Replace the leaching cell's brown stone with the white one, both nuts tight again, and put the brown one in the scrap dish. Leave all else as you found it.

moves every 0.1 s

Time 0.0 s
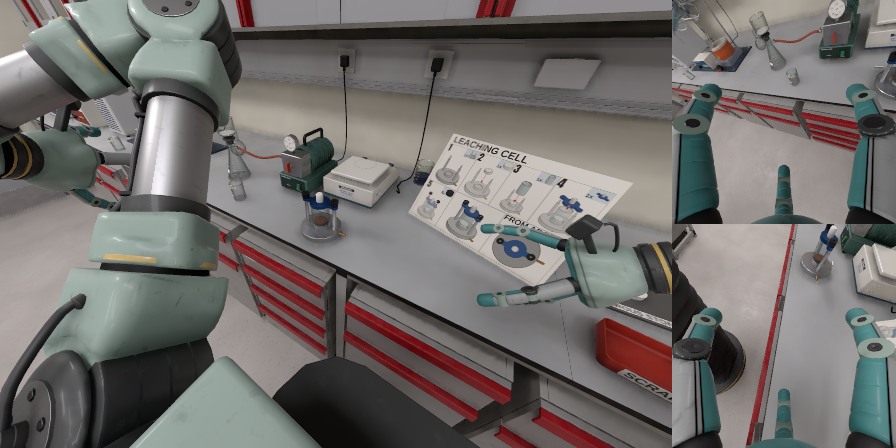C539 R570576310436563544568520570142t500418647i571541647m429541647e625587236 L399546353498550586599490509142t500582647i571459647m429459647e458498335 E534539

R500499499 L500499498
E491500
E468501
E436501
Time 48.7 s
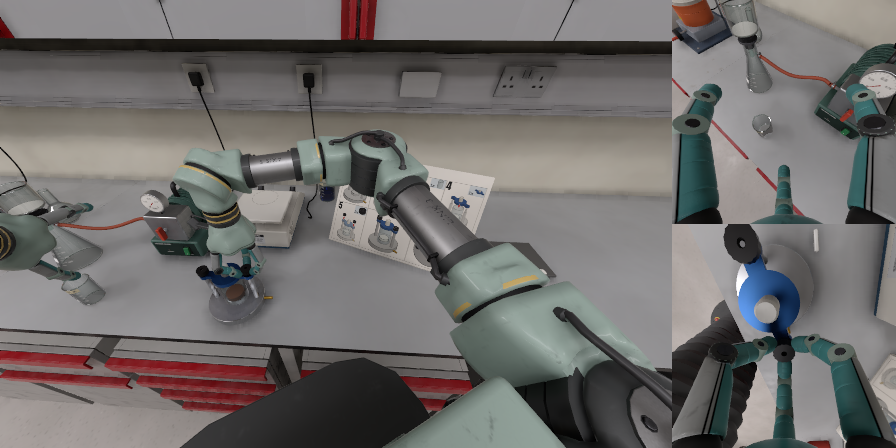C540 R449603334500600501567499574019t500482645i515509645m485509645e520540339 L360577332451558566552459575142t500582647i571459647m429459647e360551229 E476540

R501496499499420500500
R501496499499433500500
R501496499500456500500
hold
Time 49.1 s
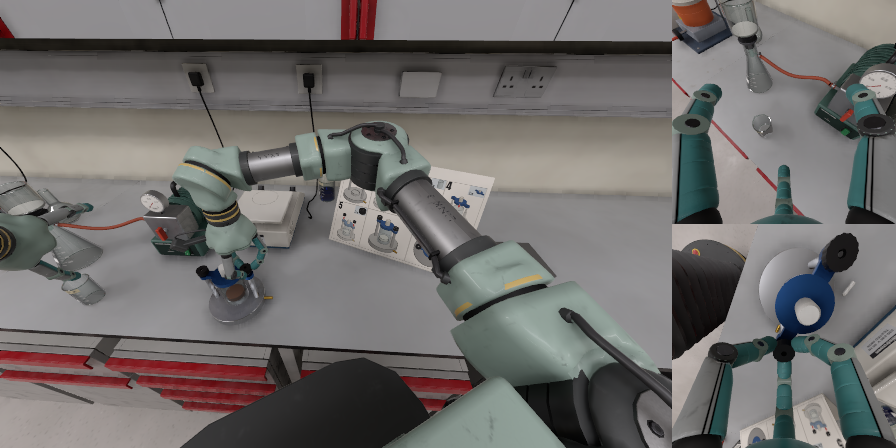C540 R449602334500600500504500600019t500482645i515509645m485509645e520537339 L360577332451558566552459575142t500582647i571459647m429459647e360551229 E476540

hold
hold
hold
R502495499 Lt500496500i496502500m504502500
R502491499500501500500 Lt500488500i489506500m510506500
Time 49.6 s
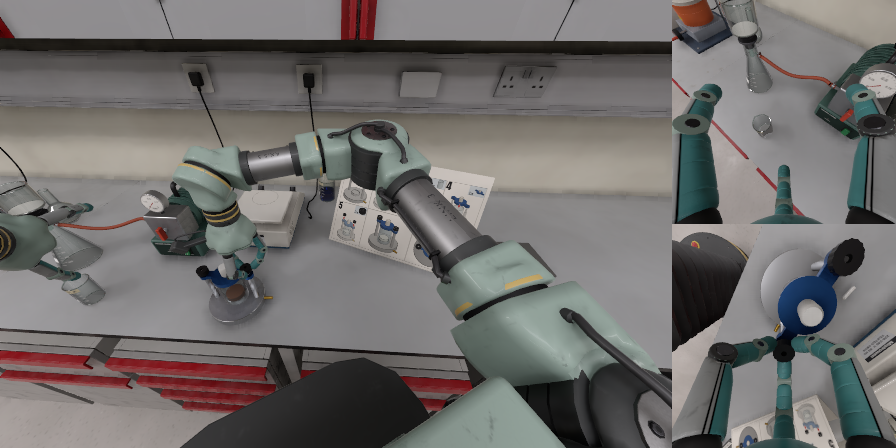C540 R449602334500600501501499600019t500482645i515509645m485509645e520536338 L360577332451558566552459575142t500581647i570460647m430460647e360551229 E476540

R505484498500505500500 Lt500488500i490506500m510506500
R510480498500511500500t500506498i493494496m507495497 Lt500490500i491506500m509505500
R522482498500524500500 Lt500494500i491506500m509505500
R534488497499539501500 Lt500495500i490505500m510506500
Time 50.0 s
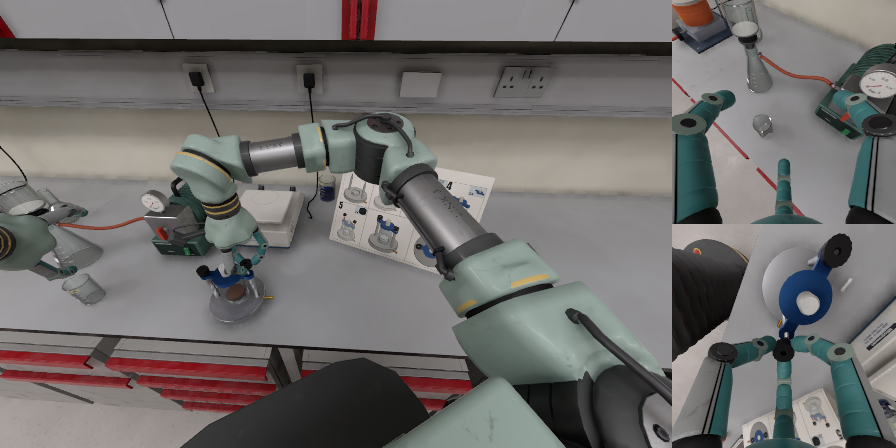C540 R452597333500600501511499599020t500481646i516509645m485509645e522533339 L360577332451558566552459575117t500567647i557467647m442467647e360551230 E476540

R545495497499552501500t500507497 Lt500495500i490505500m510506500
R551502496500561500500 Lt500494500i490505500m510506500
R551510496500565500500t500509496i491494495m509495495e543522512 Lt500493500i490506500m510506500
R547518495500567500500t500510495i489493494m510494494e541530511 Lt500492500i490506500m510506500
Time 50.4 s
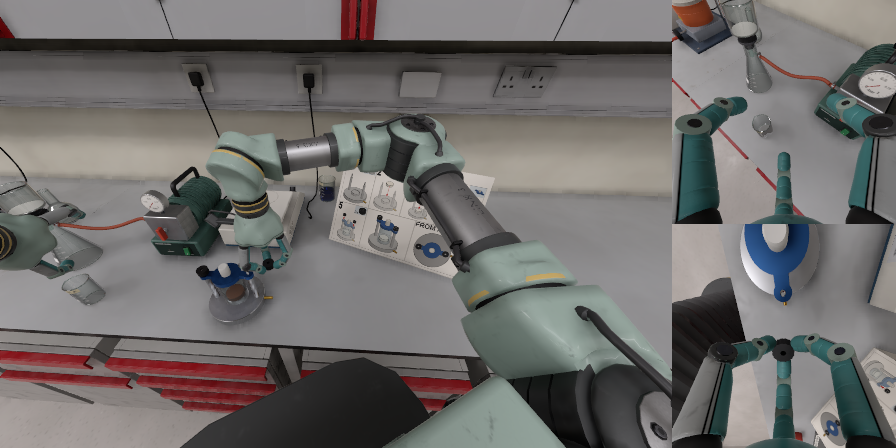C540 R466597332500600500567500574020t500481646i516509645m485509645e536536342 L360577332451558566552459575094t500560647i545474647m454474647e360551230 E476540

R538529496500568500500t500511495i488492493m512493493 Lt500491500i490506500m510506500
R530539497499568500500 Lt500491500i490506500m510506500
R523548498499568500500 Lt500491500i489506500m511506500
R520553498500566499500m511492494 Lt500491500i489506500m511506500
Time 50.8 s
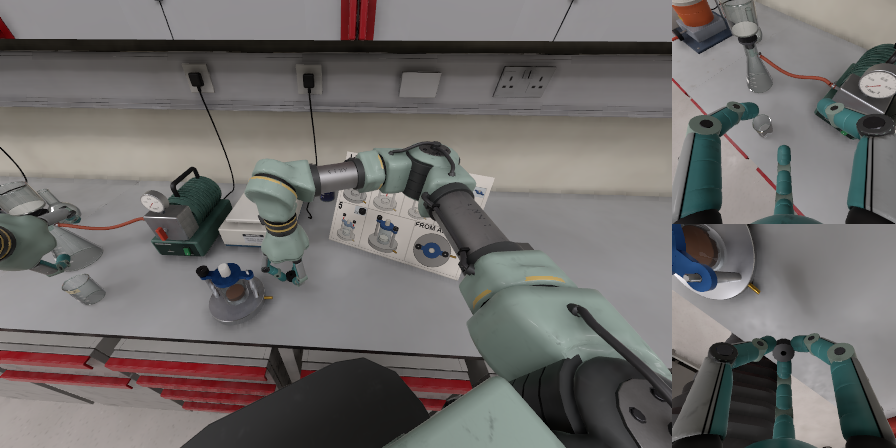C540 R477608331499600500600501508019t500481646i516508645m486509644e546549345 L360577332451558566552459575069t500549647i534480647m466481647e360551230 E476540

R516554498500557499500 Lt500488500i495503500m505503500
R512551498500545500500 L503499500499501501500t500488500i495503500m505503500
R508545499500528500500 L508501501494505503500t500487500
R505537499500515500500 L517504503487511506500t500495498i491505497m509505497
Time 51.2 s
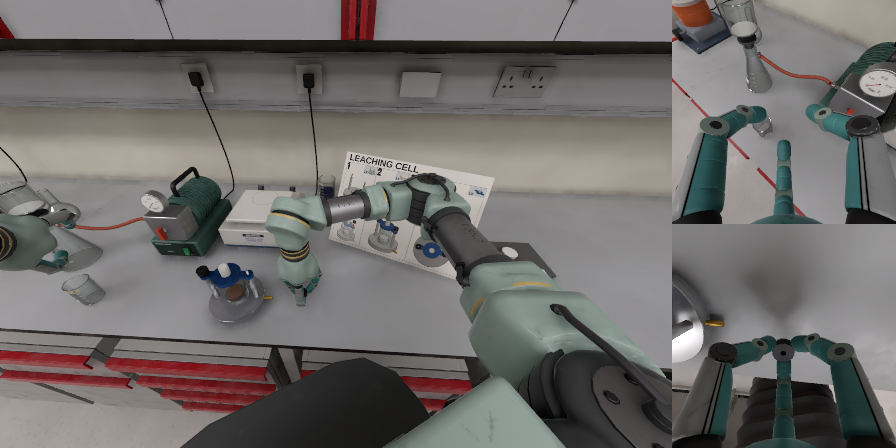C540 R481625331500600500589500454019t500481646i516508645m485508644e550565344 L360577332452558565554461575048t500535647i526484647m473485647e360551230 E476540

R503526499t500509496i490494495m509494495 L532510506474522511500t500481493i474515487m526515487
R502516499t500505498i494496498m505497498 L546515508463533515500t500494499i494504498m506503498
R502507500501501501500t500502499i498499499m502499499 L558518510456544517500t500482494i484510491m516509491
R502502500t500499500i501500500m499500500 L565518509453551517500t500507503i515492506m485491506
